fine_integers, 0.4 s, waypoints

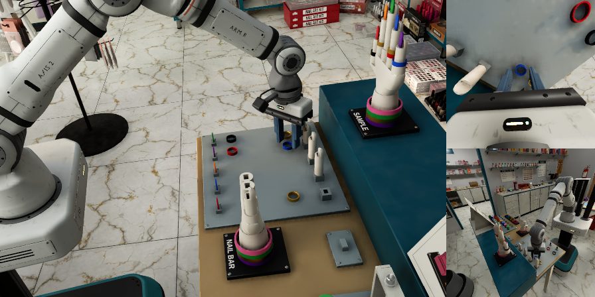R 682 25 22, 0 0 -100, -60 80 0, 36. Camera 430 -781 649, 9 79 -60, 97 -20 -12
68244,2459,2221,-9924,29806,-13,3580

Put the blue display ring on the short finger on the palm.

68249,2399,1509,-9924,29809,-10,3580
